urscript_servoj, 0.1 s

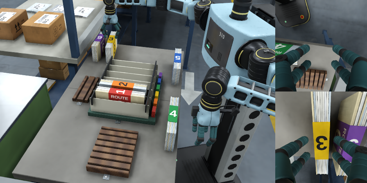R joints 76 69 -73 57 84 -90 4, 481 -579 114, 0 0 -100, 95 -30 0, 48, tips 19 -32 131, 19 32 131, -19 32 131, -19 -31 131. L joints 77 100 -68 138 -82 95 114, 309 342 182, 0 0 -100, 25 97 0, 43, tips 19 30 131, 19 -30 131, -19 -29 131, -19 30 132. Torso joints 734. Base. Camera 653 842 811, -19 -76 -62, -98 22 2
servoj([1.3240, 1.2101, -1.2778, 0.9925, 1.4673, -1.5780, 0.0770]) # right
rq_move(145) # right
set_thumb([0.019, -0.032, 0.131]) # right
set_index([0.019, 0.032, 0.131]) # right
set_middle([-0.019, 0.032, 0.131]) # right
set_ring([-0.019, -0.031, 0.131]) # right
servoj([1.3468, 1.7373, -1.1852, 2.4031, -1.4248, 1.6521, 1.9945]) # left
rq_move(157) # left
set_thumb([0.019, 0.030, 0.131]) # left
set_index([0.019, -0.030, 0.131]) # left
set_middle([-0.019, -0.029, 0.131]) # left
set_ring([-0.019, 0.030, 0.132]) # left
set_torso([0.734])
set_base([0.000, 0.000, 0.0000])

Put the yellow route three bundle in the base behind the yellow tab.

servoj([1.2723, 1.2086, -1.2903, 0.9932, 1.4777, -1.5090, 0.0800]) # right
rq_move(146) # right
set_ring([-0.019, -0.032, 0.131]) # right
rq_move(156) # left
set_ring([-0.019, 0.030, 0.131]) # left
set_base([0.000, 0.000, -0.0001])
